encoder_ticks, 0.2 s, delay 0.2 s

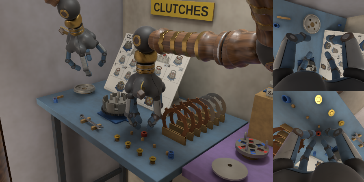R joints 23 51 -97 93 51 -87 5, 568 41 873, -1 -1 -100, 37 93 -1, 34, tips 0 -27 179, 27 0 179, 0 27 179, -27 0 179. L joints 56 94 -130 105 45 -44 -66, 723 411 980, 46 11 -88, 69 58 43, 77, tips 0 48 179, 48 0 179, 0 -49 179, -49 0 179. Torso joints 516. Base. Camera -146 -354 1307, 80 48 -36, 52 -86 1
2315,2634,946,3104,2629,1059,2103,34,0,-27,179,27,0,179,0,27,179,-27,0,179,2682,3122,567,3248,2555,1547,1300,77,0,48,179,48,0,179,0,-49,179,-49,0,179,516,0,0,2048

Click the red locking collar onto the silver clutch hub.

2316,2628,944,3101,2621,1065,2108,34,0,-27,179,27,0,179,0,27,179,-27,1,179,2683,3121,567,3248,2553,1546,1302,77,0,48,179,48,0,179,0,-49,179,-48,0,179,516,0,0,2048
